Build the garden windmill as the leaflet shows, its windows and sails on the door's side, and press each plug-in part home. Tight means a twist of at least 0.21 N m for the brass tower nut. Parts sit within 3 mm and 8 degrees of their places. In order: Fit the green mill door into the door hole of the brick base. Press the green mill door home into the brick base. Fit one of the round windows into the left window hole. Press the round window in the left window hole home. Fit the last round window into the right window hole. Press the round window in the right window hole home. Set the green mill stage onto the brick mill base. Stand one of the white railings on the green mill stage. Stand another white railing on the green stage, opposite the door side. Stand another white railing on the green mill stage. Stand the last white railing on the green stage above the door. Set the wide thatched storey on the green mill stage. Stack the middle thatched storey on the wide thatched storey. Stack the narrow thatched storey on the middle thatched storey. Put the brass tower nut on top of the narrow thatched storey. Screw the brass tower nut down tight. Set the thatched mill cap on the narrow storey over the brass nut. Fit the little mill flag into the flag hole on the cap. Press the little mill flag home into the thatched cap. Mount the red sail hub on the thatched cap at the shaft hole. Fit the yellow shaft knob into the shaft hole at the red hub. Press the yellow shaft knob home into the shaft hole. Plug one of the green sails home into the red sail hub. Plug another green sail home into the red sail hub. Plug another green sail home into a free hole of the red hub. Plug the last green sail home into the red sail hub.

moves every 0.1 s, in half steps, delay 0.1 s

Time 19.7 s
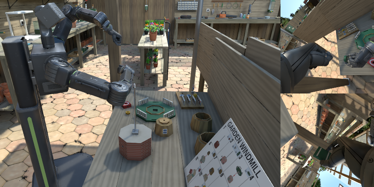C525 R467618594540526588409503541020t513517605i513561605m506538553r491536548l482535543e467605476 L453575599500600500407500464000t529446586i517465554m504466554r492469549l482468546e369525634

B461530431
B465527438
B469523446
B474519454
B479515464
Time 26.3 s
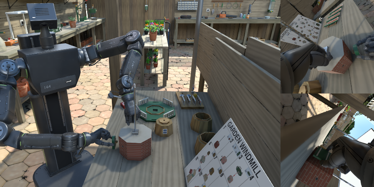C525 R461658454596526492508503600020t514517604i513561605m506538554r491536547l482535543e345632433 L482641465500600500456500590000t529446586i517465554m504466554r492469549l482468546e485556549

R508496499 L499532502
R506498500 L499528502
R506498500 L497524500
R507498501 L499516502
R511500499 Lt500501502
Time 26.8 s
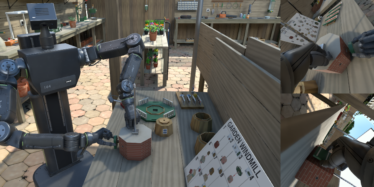C525 R463657454596526492507502600020t514517604i513561605m506538554r491536547l482535543e347632433 L482646465500600499456501590000t529444584i517464554m504466554r492469549l482468546e486560547

Re511496499 L500512500
hold
hold
Lt500502504
Lt500503504
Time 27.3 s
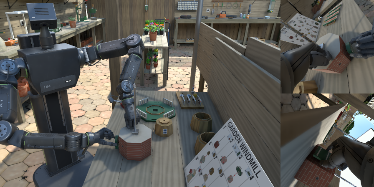C525 R465657454596526492507502600020t514517604i513561605m506538554r491536547l482535543e349632433 L482647465500600499456501590000t529444583i517464554m504466554r492469549l482468546e486561548

Lt500503505
hold
Lt500503506
R501500498 Lt500504506
hold
Lt500505507
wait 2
R505500497 L500518500t500506508e496496483
R510500498 L500524500e496496478
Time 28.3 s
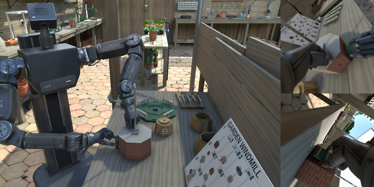C525 R465657454596526492507502600020t514517604i513561605m506538554r491536547l482535543e349632434 L482647465500600498456502590000t529444583i517464554m504466554r492469549l482468546e486561548

R510500498
Lt500507509
R504502498
Lt500508510
hold
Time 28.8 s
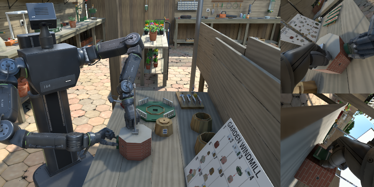C525 R466657454596526492508502600020t514517605i513561605m506538554r491536547l482535543e351632434 L482647465500600498456502590000t528443583i517464554m504466554r492469549l482468546e486560546

Lt500509511
hold
Lt500510511
R503502497
R504502495 Lt501511512
hold
Lt501512512
hold
Lt501513512
Lt501513513
Rt499504499i500496499
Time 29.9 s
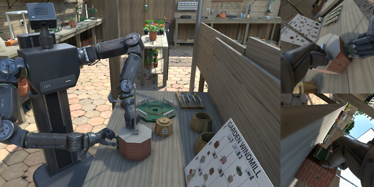C525 R467657454596526492507502600020t514517604i513561605m506538554r491536547l482535543e351632434 L482647465500600497456503590000t528443584i517464554m504466554r492469549l482468546e486560547

Rt500499500i500499500 Lt501514513
Ri500501500
Rt500498500i500501500
Rt500498500i500502500
Rt500497500i500503500 Lt501515512
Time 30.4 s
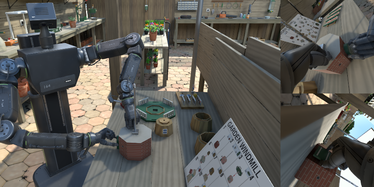C525 R467657453596526492508502600022t514516605i513563605m506538554r491536547l482535543e351632434 L482646465500600497456503590000t528444584i517464554m504466554r492469549l482468546e486560547

Rt500496500i500504500
Rt500497500i500503500m500499503r500500501l500499502
Rm500500505r500500503l500499503
Rt499500500m500500505r500497504l501498503
R494502500m500500505r500498505l501499504
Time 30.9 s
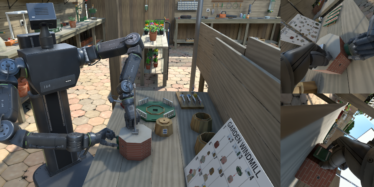C525 R467657453596526492508502600028t513512604i513567605m506537556r491536548l482534544e351632434 L482646465500600497456502590000t528445584i517464554m504466554r492469549l482468546e486560546

R483500501m499499504r500500503
R479500500r500500503l500500503 Lt502515513
R484500500
Rm500500501r500500502
R498502499r500500501
